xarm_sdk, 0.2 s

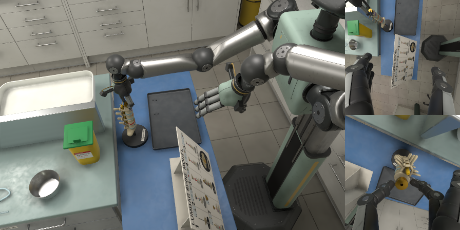R 735 -148 275, -1 0 -100, 51 -86 0, 34, tips 0 -27 145, 23 103 129, 0 25 146, -23 103 129. L 394 147 541, 25 -26 -93, -97 -4 -25, 126, tips 0 76 145, 23 -74 147, 0 -74 147, -23 -74 147. Base. Camera 572 718 1274, -3 -61 -79, -99 10 -4
right.set_servo_cartesian([735.4, -147.9, 275.3, -179.9, 0.7, 30.7])
right.set_gripper_position(230)
right.move_thumb(0.0, -27.0, 144.8)
right.move_index(23.0, 102.6, 129.1)
right.move_middle(0.0, 24.9, 146.5)
right.move_ring(-23.0, 102.9, 129.0)
left.set_servo_cartesian([393.6, 147.3, 541.1, -164.9, -14.9, -91.6])
left.set_gripper_position(850)
left.move_thumb(0.0, 75.8, 144.9)
left.move_index(23.0, -74.1, 146.5)
left.move_middle(0.0, -74.1, 146.5)
left.move_ring(-23.0, -74.1, 146.5)
base.move(0.0, 0.0, 0.0)

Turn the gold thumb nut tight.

right.set_servo_cartesian([735.3, -148.0, 275.4, -179.9, 0.8, 30.7])
right.set_gripper_position(179)
right.move_thumb(0.0, -22.0, 144.8)
right.move_index(23.0, 102.2, 129.5)
right.move_middle(0.0, 19.9, 146.5)
right.move_ring(-23.0, 102.4, 128.6)
left.set_servo_cartesian([393.4, 147.2, 541.1, -164.9, -14.9, -91.6])
base.move(0.1, 0.1, 0.0)
